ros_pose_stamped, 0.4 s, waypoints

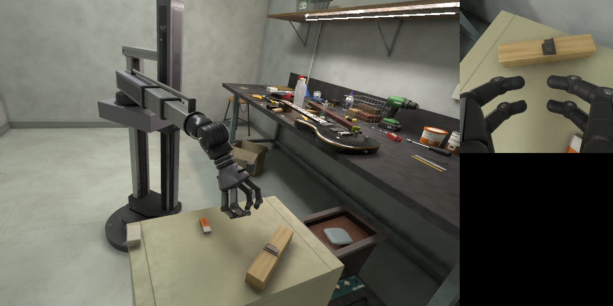R 464 860 79, 15 63 -76, 97 -23 0, 26, tips 18 -21 131, 18 21 131, -18 21 131, -18 -21 131. Camera 1011 1003 520, -84 -35 -42, -43 90 11
pose: {position: {x: 0.4643, y: 0.8600, z: 0.0791}, orientation: {x: -0.735, y: -0.583, z: -0.271, w: 0.214}}
gripper: {position: 0.0262}
thumb: {thumb_x: 0.0184, thumb_y: -0.0212, thumb_z: 0.1308}
index: {index_x: 0.0184, index_y: 0.0209, index_z: 0.1306}
middle: {middle_x: -0.0184, middle_y: 0.0213, middle_z: 0.1307}
ring: {ring_x: -0.0184, ring_y: -0.0211, ring_z: 0.1310}

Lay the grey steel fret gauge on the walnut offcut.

pose: {position: {x: 0.4523, y: 0.8347, z: 0.0783}, orientation: {x: -0.742, y: -0.575, z: -0.273, w: 0.211}}
index: {index_x: 0.0184, index_y: 0.0217, index_z: 0.1307}
middle: {middle_x: -0.0184, middle_y: 0.0214, middle_z: 0.1306}
ring: {ring_x: -0.0184, ring_y: -0.0212, ring_z: 0.1309}
